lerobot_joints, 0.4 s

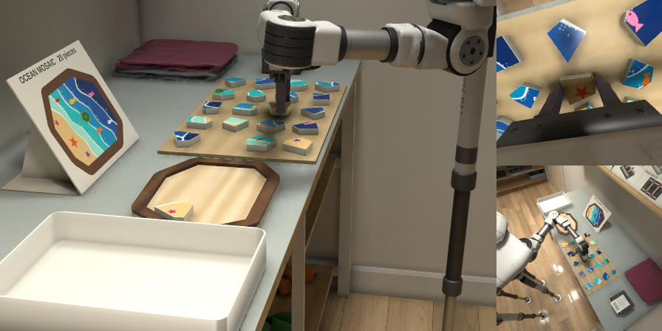R joints -15 96 88 122 84 88 95, 525 -294 40, 0 0 -100, 37 93 0, 59. Torso joints 549. Base. Camera 939 1526 626, -16 -91 -37, -98 18 -2
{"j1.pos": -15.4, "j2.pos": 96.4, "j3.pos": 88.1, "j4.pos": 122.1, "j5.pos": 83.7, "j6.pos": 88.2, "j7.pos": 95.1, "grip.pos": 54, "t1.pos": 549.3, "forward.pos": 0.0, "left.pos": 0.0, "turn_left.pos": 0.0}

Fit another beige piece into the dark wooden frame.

{"j1.pos": -17.4, "j2.pos": 98.4, "j3.pos": 85.0, "j4.pos": 122.2, "j5.pos": 80.5, "j6.pos": 89.9, "j7.pos": 93.2, "grip.pos": 47, "t1.pos": 549.3, "forward.pos": 0.0, "left.pos": 0.1, "turn_left.pos": 0.0}
